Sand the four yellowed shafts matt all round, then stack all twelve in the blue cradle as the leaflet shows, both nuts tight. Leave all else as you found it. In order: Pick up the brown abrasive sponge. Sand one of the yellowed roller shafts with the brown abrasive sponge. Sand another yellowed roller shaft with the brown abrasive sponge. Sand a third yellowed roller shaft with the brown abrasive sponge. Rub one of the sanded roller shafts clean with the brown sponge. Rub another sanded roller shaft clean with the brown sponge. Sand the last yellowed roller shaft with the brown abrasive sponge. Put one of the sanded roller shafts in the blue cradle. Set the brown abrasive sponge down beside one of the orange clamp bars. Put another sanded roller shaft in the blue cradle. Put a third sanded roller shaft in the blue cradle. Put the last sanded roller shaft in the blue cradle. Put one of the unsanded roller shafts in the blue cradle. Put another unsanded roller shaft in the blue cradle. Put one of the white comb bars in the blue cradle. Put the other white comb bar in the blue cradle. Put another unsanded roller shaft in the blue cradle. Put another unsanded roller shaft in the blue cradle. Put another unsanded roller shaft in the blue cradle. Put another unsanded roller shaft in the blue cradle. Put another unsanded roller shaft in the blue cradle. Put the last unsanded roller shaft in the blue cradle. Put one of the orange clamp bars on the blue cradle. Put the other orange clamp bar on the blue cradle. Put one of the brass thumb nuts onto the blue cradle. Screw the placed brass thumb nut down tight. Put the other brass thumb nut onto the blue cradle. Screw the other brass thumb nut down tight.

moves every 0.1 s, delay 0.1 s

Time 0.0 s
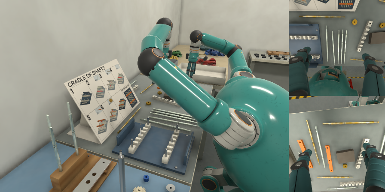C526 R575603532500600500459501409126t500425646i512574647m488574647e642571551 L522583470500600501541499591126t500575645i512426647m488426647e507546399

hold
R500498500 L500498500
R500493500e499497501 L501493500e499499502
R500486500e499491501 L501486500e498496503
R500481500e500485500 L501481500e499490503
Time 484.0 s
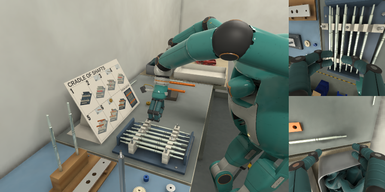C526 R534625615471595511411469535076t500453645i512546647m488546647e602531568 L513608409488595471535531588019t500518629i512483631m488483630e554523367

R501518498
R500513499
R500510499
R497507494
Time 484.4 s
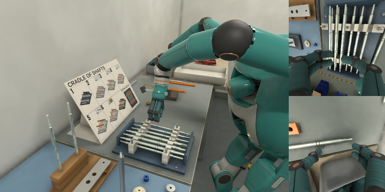C526 R535632614471595511412469535076t500453645i512546647m488546647e597532567 L513608409488595471535531588019t500518629i512483631m488483630e554523367

R495503490
R496500490
R497499492
R498499496
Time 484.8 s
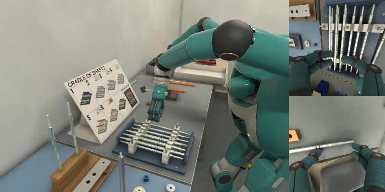C526 R533634610472595511412469535076t500453645i512546647m488546647e596532567 L513608409488595471535531588019t500518629i512483631m488483630e554523367

hold
hold
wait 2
R500495501
R501489501t500504498i500496497m500496498
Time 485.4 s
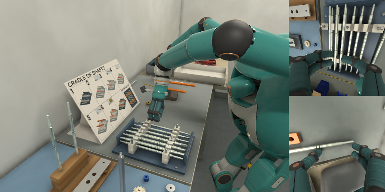C526 R533634609472595511411469535076t500453645i512546647m488546647e597532567 L513608409488595471535531588019t500518629i512483631m488483630e554523367

R502479501502495499500t500509492i500488486m500488487
R503471500504488496500t500512487i500487485m500488486
R505468496507476491500t500512487i500489488m500489487e515490499
R506470493509464486500t500509490i500490494m500490493e511492499
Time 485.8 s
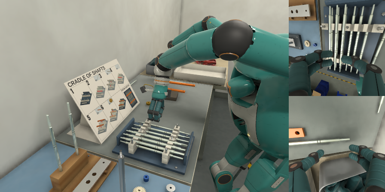C526 R534625610473596512408471526057t500461639i512535636m488535637e603530568 L513608409488595471535531588019t500518629i512483631m488483630e554523367

R507480492510458484500t500506495i500490498m500489497
R505490492508457484500i500488499m500490499
R507499492507457483500t500504500i500495500m500495500
R506504492506456483500t500505501i500495500m500495500
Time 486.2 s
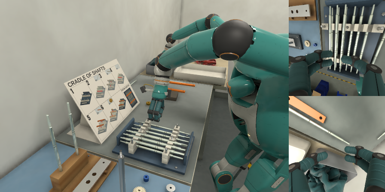C526 R537616606488598514409494459034t500471629i512522631m488523631e605527567 L513608409488595471535531588019t500518629i512483631m488483630e554523367

R506515492504456483500t500507501i500497500m500496500
R506524492502458483500
R505525494501467486500t500504500
R503520496500478491500t500504499
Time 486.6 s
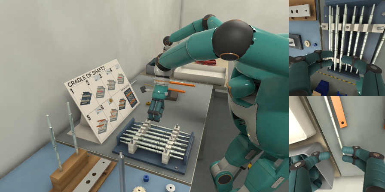C526 R541623603502599516453515413024t500477630i512518630m488519631e598529567 L513608409488595471535531588019t500518629i512483631m488483630e554523367

R502511498500489496500t500500499i500499500m500499500
Rt500503498i500496499m500496499
Rt500501500i500499500m500499500
R500500500500500500500t500504499i500498499m500497499
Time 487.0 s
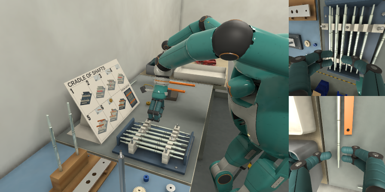C526 R541628602505598516467517407020t500480629i512516630m488517630e596530567 L513608409488595471535531588019t500518629i512483631m488483630e554523367

Rt500501501i500502500m500502500
hold
Rt500499501i500502501
hold
